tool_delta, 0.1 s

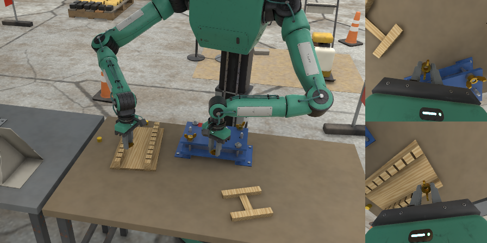R -220 917 1277, -1 100 -1, -45 -1 -89, 23. L 142 903 1213, 0 100 0, -75 0 67, 23. Base. Camera 1879, 1 53 85, 100 -1 0

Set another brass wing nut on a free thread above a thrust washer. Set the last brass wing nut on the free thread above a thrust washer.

R533444488501500479477 L438488483500499477477 B500500500
